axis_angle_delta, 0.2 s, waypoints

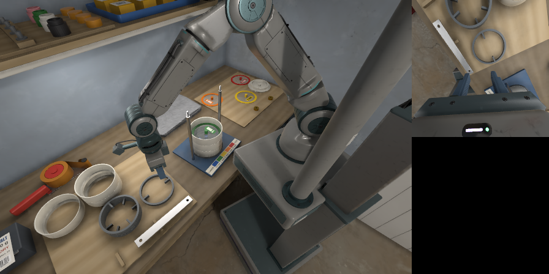R 211 492 192, -1 -2 -100, 100 -8 -1, 48. Base. Camera -195 511 736, 62 -30 -73, -47 -88 -3

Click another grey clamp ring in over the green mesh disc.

position: 0.1 5.1 -1.6; rotation: 0.05 -0.02 1.00 9.7
